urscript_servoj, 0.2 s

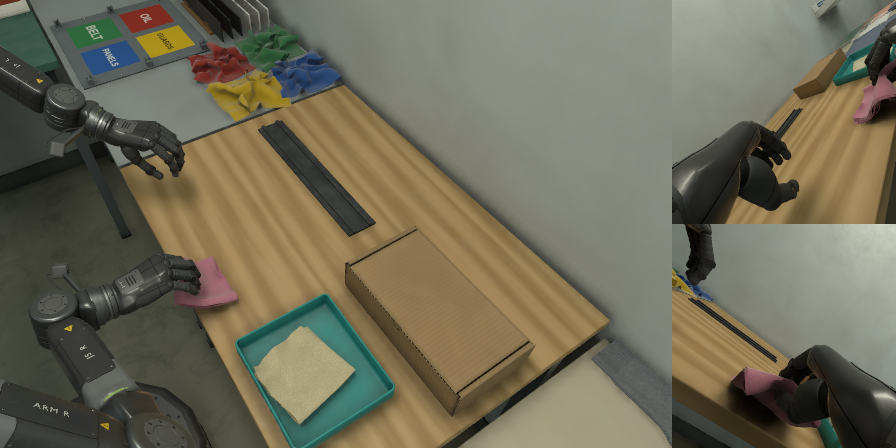R joints 42 30 -103 124 -41 -97 96, 363 -44 56, 64 3 -77, 77 4 64, 0, tips 17 44 122, 22 60 126, 4 57 124, -12 52 122, -27 54 109. L joints 86 71 -120 120 -12 -12 89, 429 205 97, 32 -26 -91, -70 58 -41, 28, tips 15 -25 124, 21 -68 126, 4 -69 125, -13 -69 122, -28 -71 109. Torso joints 366. Base. Camera 298 -649 841, 36 55 -76, 84 -54 0
servoj([0.7396, 0.5179, -1.7981, 2.1565, -0.7200, -1.6934, 1.6750]) # right
rq_move(255) # right
set_thumb([0.017, 0.044, 0.122]) # right
set_index([0.022, 0.060, 0.126]) # right
set_middle([0.004, 0.057, 0.124]) # right
set_ring([-0.012, 0.052, 0.122]) # right
set_little([-0.027, 0.054, 0.109]) # right
servoj([1.5076, 1.2466, -2.0904, 2.0888, -0.2154, -0.2092, 1.5612]) # left
rq_move(179) # left
set_thumb([0.015, -0.025, 0.124]) # left
set_index([0.021, -0.068, 0.126]) # left
set_middle([0.004, -0.069, 0.125]) # left
set_ring([-0.013, -0.069, 0.122]) # left
set_little([-0.028, -0.071, 0.109]) # left
set_torso([0.366])
set_base([0.000, 0.000, 0.0000])

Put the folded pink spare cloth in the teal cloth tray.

servoj([0.7618, 0.5272, -1.7813, 2.1806, -0.6989, -1.6894, 1.6479]) # right
set_thumb([0.019, 0.066, 0.111]) # right
set_index([0.020, 0.042, 0.119]) # right
set_middle([0.005, 0.051, 0.121]) # right
set_ring([-0.012, 0.053, 0.122]) # right
set_little([-0.028, 0.054, 0.109]) # right
set_thumb([0.015, -0.024, 0.124]) # left
set_little([-0.028, -0.072, 0.109]) # left
set_base([0.000, 0.000, 0.0001])
